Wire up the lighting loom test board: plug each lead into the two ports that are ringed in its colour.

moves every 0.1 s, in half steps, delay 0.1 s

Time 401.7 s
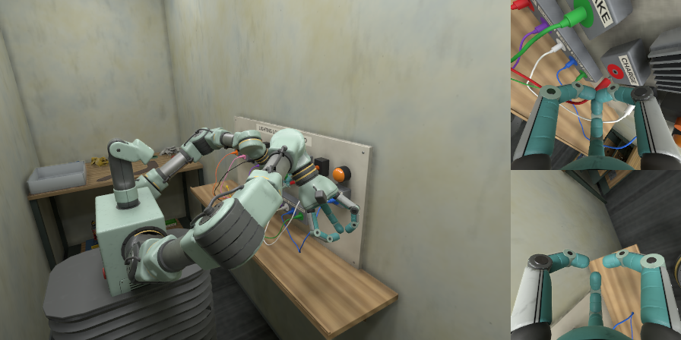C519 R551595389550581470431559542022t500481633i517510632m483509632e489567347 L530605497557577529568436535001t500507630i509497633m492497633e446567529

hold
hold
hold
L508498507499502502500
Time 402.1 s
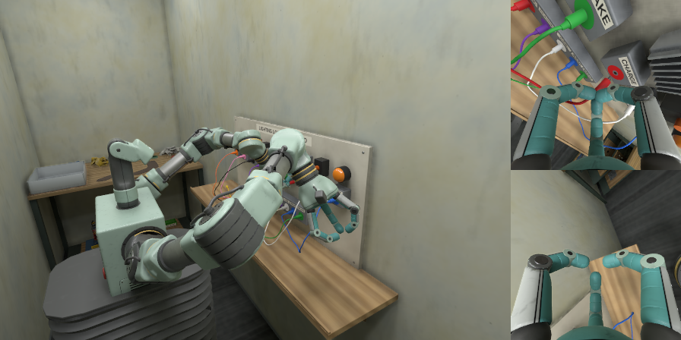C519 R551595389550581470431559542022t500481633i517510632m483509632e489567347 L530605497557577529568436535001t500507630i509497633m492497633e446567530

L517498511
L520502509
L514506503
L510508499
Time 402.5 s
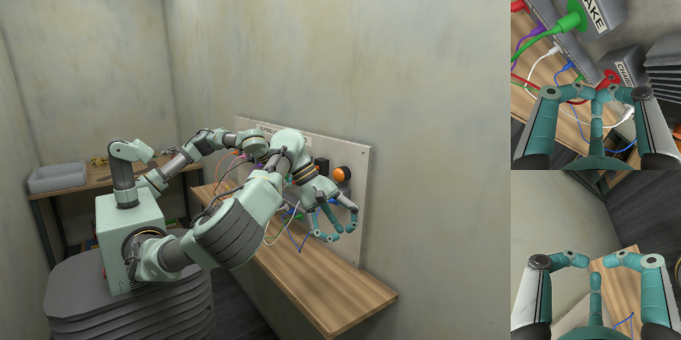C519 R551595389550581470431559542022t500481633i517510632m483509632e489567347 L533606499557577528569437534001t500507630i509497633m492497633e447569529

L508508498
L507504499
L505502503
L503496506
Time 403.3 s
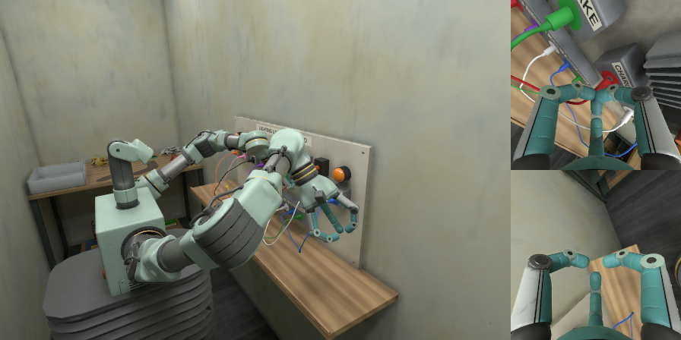C519 R551595389551581470431559542022t500481633i517510632m483509632e489567347 L535606499557577528569437534001t500507630i509496633m492496633e449570528

hold
L507496508505498491500
L512496511507500483500
L519496515508500482500
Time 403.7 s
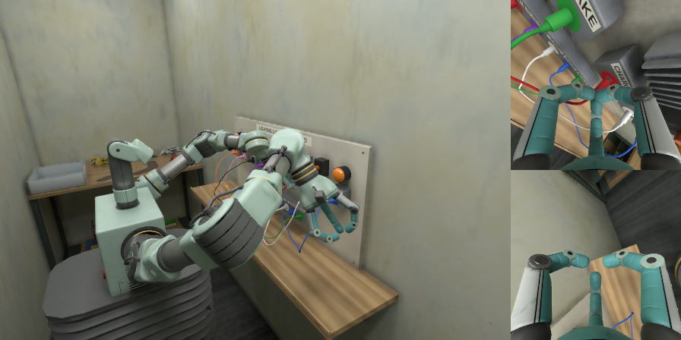C519 R551595389551581470431559542022t500481633i517510632m483509632e489567347 L536606499559575530567434533001t500506630i509495633m492496633e449570528

L523496517508500486500
L521496516505498491500
L517496511t500496498
L503498506
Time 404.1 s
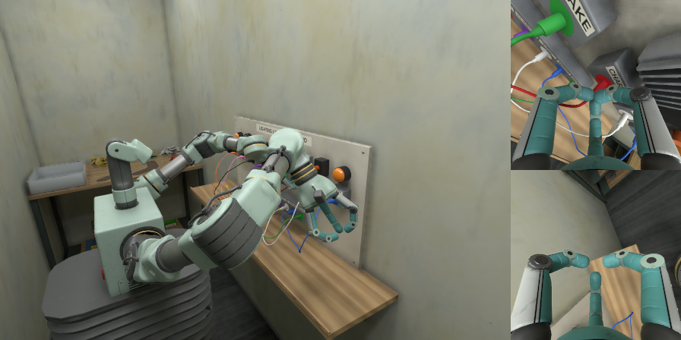C519 R550595388551581470431559542022t500481633i517510632m483509632e490567347 L537606500563570532563429531001t500505629i509493633m492494633e449571529

L493500501i487509491
L491502500
hold
hold
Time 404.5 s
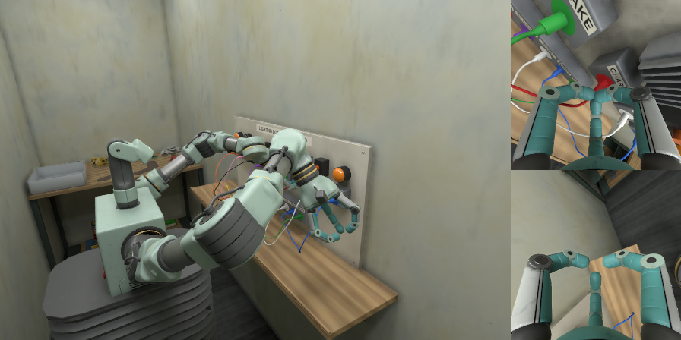C519 R551596389550581470430559541022t500481633i517510632m483509632e490567347 L537607500564570532562428531001t500506630i509495633m492496633e448570529

hold
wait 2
Lt500500499i492504493m508504493
Lt500507501i501499497m499499497
Lt500512502i507495499m493495499
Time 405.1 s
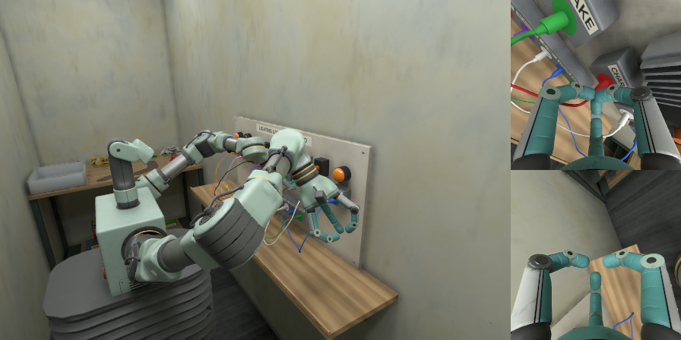C519 R551595389550581470431559542022t500481633i517510632m483509632e489567347 L536607500564570533562428531001t500507630i509496633m492496633e448570530

Lt500512503i508494500m491493500
Lt500510503i508494501m492494501
Lt500503501i504498501m496497501
Li501500500
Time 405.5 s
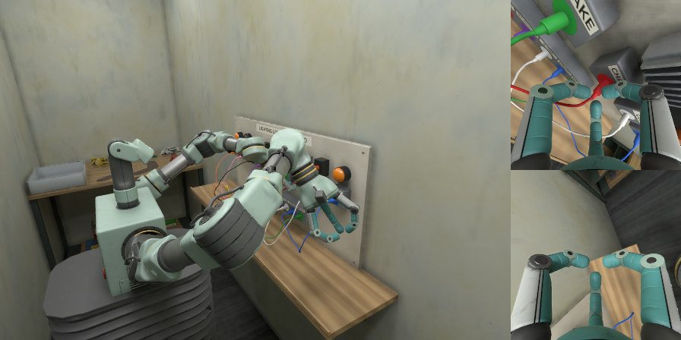C519 R551595389550581470431559542022t500481633i517510632m483509632e489567347 L537607500564570533562428531022t500520633i517490632m484490633e448570530

L496496500
L494496499
L490494497
L485490494
L475482491
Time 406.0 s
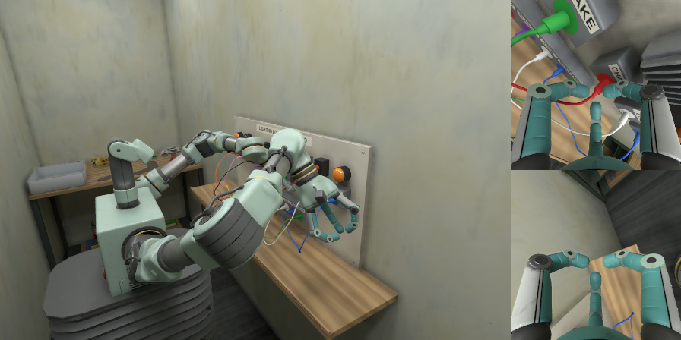C519 R551595389550581470431559542022t500481633i517510632m483509632e489567347 L536606499564570533562428531023t500519633i517491632m483490633e448570530

L466472488
L455462486
L443458500500494500500
L432464519499488502500
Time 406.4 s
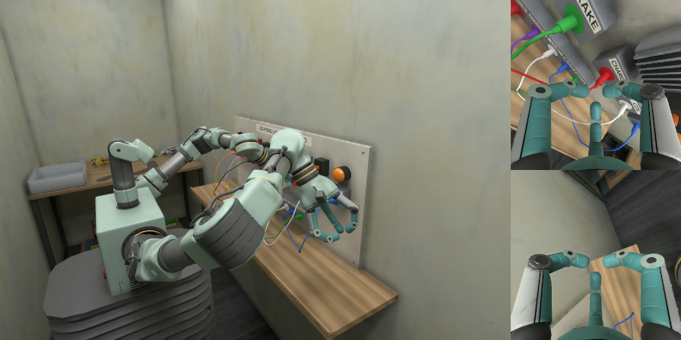C519 R551595389550581470431559542022t500481633i517510632m483509632e489567347 L529601497564569533562428532023t500519633i517491632m483490633e444565530

L421474548499482502500
L415484570499478502500
L410492583498474503500
L410494587498472503500
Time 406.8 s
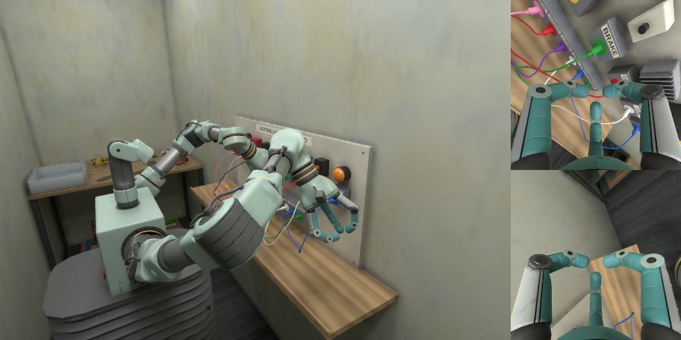C519 R551595389550581470431559542022t500481633i517510632m483509632e489567347 L515597508559570540558429540023t500519633i517491632m483490633e434559537

L408496586498472503500
L408496586498474503500
L407496588498472503500
L407496588498472503500
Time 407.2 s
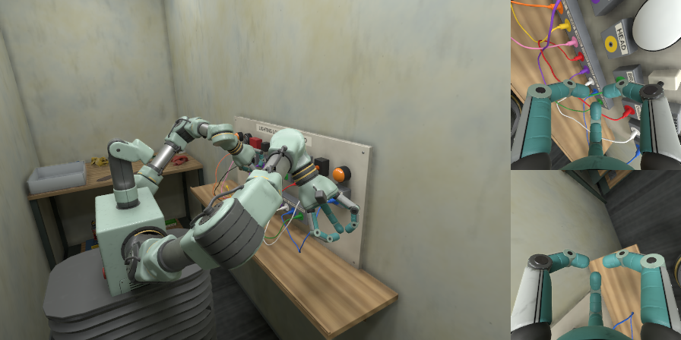C519 R551595389550581470431559542022t500481633i517510632m483509632e489567346 L499597523550572548552430550023t500519633i517491632m483490633e421557547

L407496588499472502500
L407498588499472502500
L407498588497472501500
L409498589496472503500
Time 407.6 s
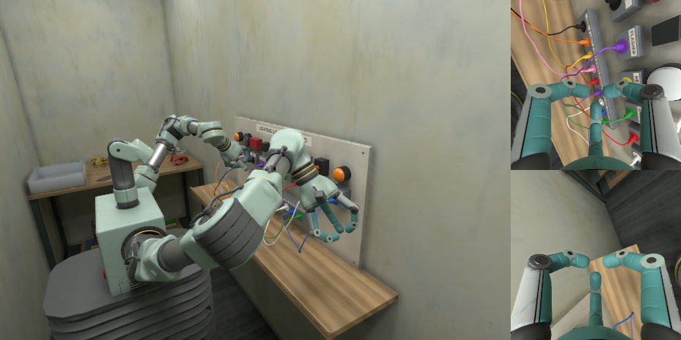C519 R551595389550581470431559542022t500481633i517510632m483509632e489567346 L482597539541573555543431559023t500519633i517491632m483490633e407557555

L409498589496472503500
L409498589498472503500
L407496588499472502500
L407496588499472502500
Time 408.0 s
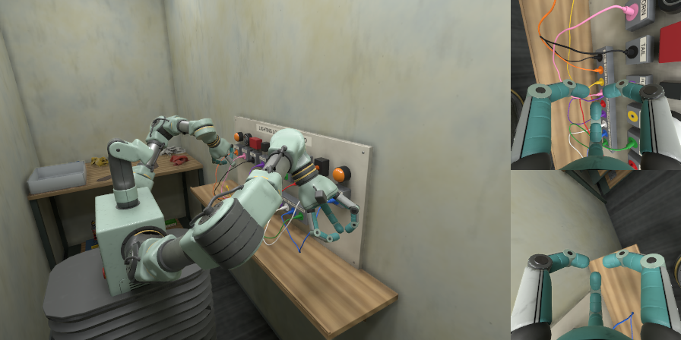C519 R551595389550581470431559542022t500481633i517510632m483509632e489567346 L466597555530574560533433566023t500519633i517491632m483490633e392559562

L407498588497472501500
L407498588496472503500
L407498588496472503500
L409498589497472501500
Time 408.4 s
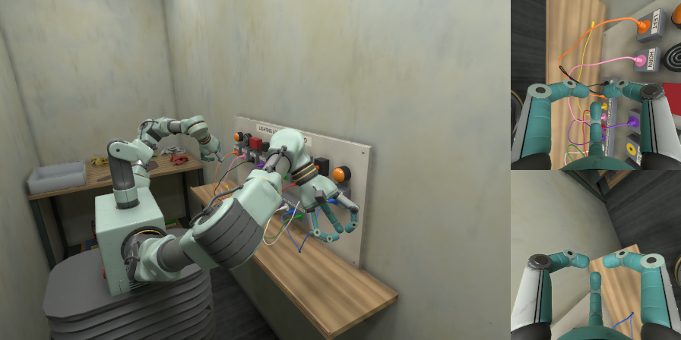C519 R551595389550581470431559542022t500481633i517510632m483509632e489567346 L450597571519576562522435572023t500519633i517491632m483490633e376563566

L409498589497472501500
L409498589497472501500
L408498586499472502500
L411500586499472502500
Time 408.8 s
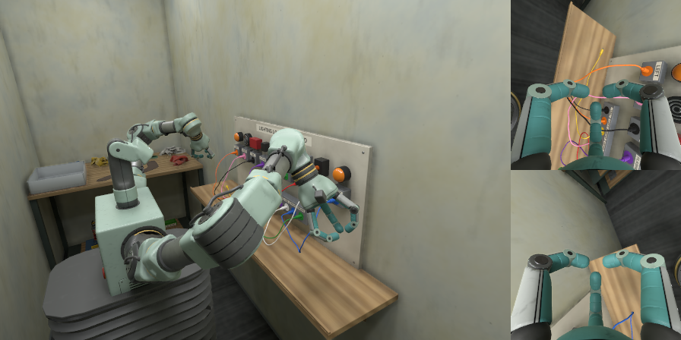C519 R551595389551581470431559541022t500481633i517510632m483509632e490567347 L433597588508577563509436577023t500519633i517491632m483490633e362568568

L417514580499474502500
L425532573497474501500e460552519
L435560563497472501500e470562525
L445580554498472499500e478570527
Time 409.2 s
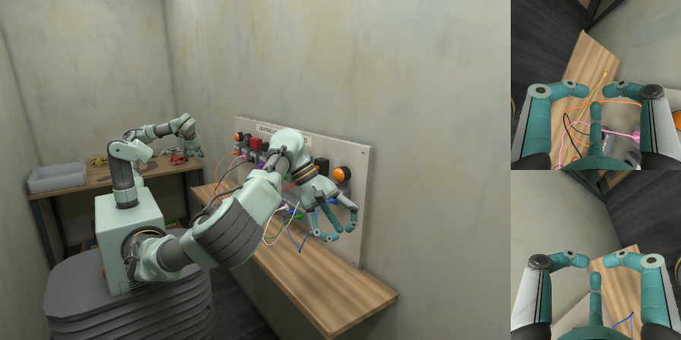C519 R551595389551581470431559542022t500481633i517510632m483509632e490567347 L419602601498578562497438578023t500519633i517491632m483490633e354577570

L451596546498472499500
L456602542498474499500
L458604538497474501500e487576523
L464608532497474501500e492568518
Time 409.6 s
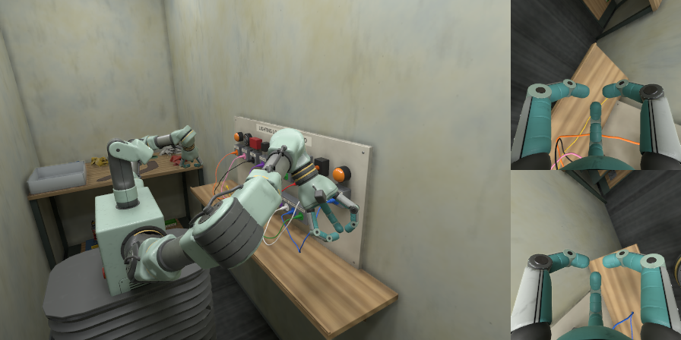C519 R551595389551581470431559541022t500481633i517510632m483509632e490567347 L411621609488579560484439578023t500519633i517491632m483490633e350590574

L474612522498472499500e500558516
L485618515498472499500e508546514
L493620505498472499500e517538514
L499618502498476499500
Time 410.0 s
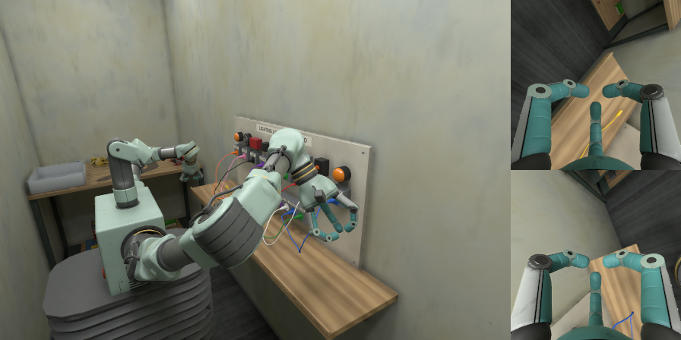C519 R551595389551581470431559541022t500481633i517510632m483509632e490567347 L408642613478580556471440575023t500519633i517491632m483490633e351599577

L507604504498482499500
L519586511498490499500
L538556521498502499500
L555530528499514497500
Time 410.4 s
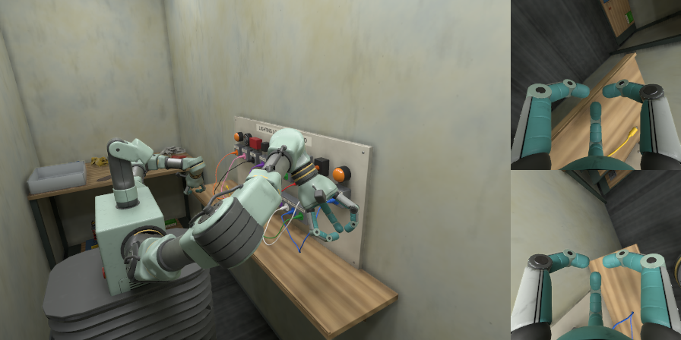C519 R551595389551581470431559541022t500481633i517510632m483509632e490567347 L411659615473581553465441573023t500519633i517491632m483490633e356603579

L569510536499526497500
L574502539501530498500
L575498542500532500500
L577498543500532500500
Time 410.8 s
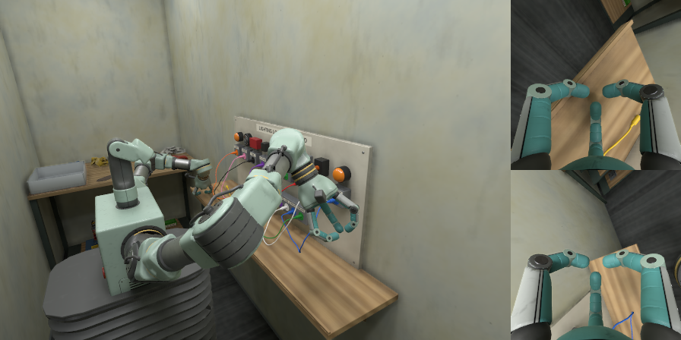C519 R551595389551581470431559541022t500481633i517510632m483509632e490567346 L424661622482581556477441578023t500519633i517491632m483490633e365601581

L577496543501534498500e550492505
L577498543501534498500e551490503
L577496543501532498500e551496503
L574498544501532498500e555500503
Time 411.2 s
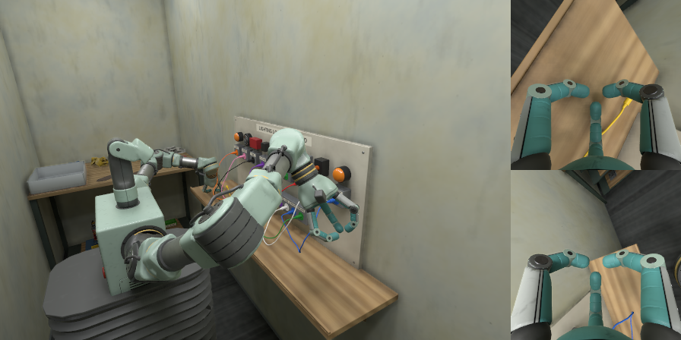C519 R551595389551581470431559541022t500481633i517510632m483509632e490567346 L438661630494581558493441581023t500519633i517491632m483490633e373600582

L573498541501530498500e549508502
L565498539501528498500e547506501
L551496528501522498500
L533496518500514500500
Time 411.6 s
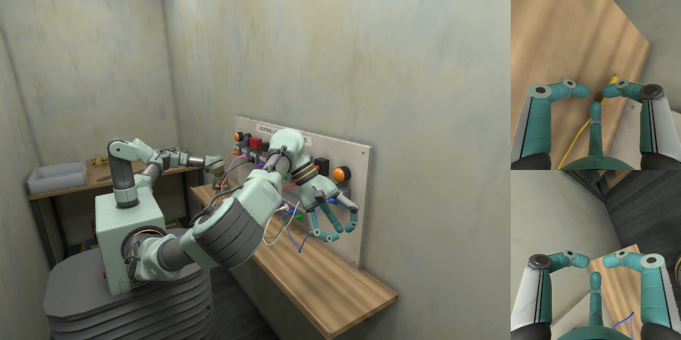C519 R551595389551581470431559541022t500481633i517510632m483509632e490567346 L451661637504581558506441581023t500519633i517491632m483490633e381601582

L516496509500508500500
hold
L500496500
L498498499
